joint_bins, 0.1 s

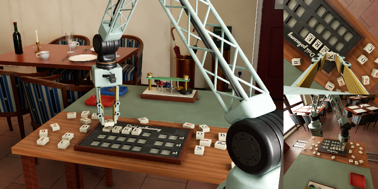R joints 37 40 100 1 39 18, 664 -479 78, 2 0 -100, 83 55 2, 43. Torso joints 12. Base. Camera 79 854 690, 29 -90 -33, -95 -30 -2

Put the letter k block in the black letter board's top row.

132 124 137 128 123 98 49 128 128 128 128
